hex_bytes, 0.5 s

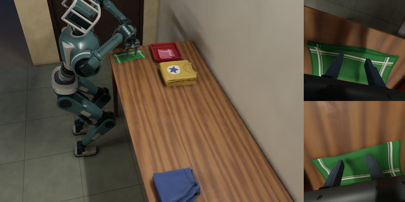R -89 1334 1819, 0 100 3, -93 1 -36, 50. L -129 1337 1913, 3 100 -7, 95 0 33, 49. Base. Camera 1384, 3 71 70, 100 -5 0

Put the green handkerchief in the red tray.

7E87FC8287F780E8458BD7EF7E98267F87FD7BE8E0800800800
